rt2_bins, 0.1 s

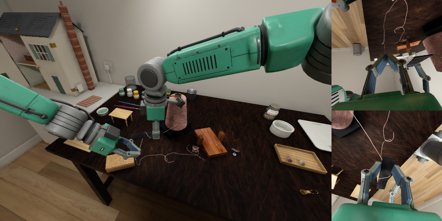R 460 82 169, -1 3 -100, -99 -16 0, 27. L 390 138 138, 13 -74 -66, 99 16 1, 0. Base. Camera 131 13 514, 80 8 -60, 11 -99 0

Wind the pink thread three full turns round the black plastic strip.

0 128 128 128 128 128 128 216 127 127 129 128 128 128 255 128 128 128
